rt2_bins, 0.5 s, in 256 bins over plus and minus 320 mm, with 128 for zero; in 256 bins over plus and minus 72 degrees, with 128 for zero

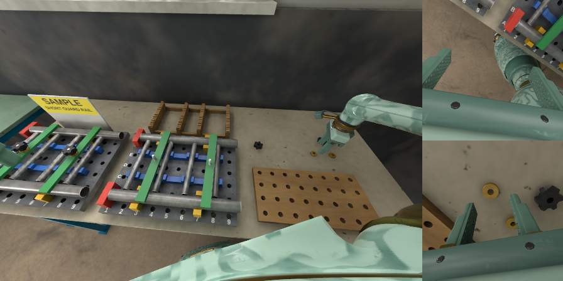R 371 -577 38, 1 0 -100, 75 -66 1, 48. L 348 332 327, 0 -1 -100, 0 -100 1, 110. Base. Head -15 51. Camera 141 -20 525, 61 -16 -77, -26 -97 0

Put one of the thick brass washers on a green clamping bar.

0 127 130 114 128 128 128 144 128 128 128 128 128 128 0 128 128 128 128 128
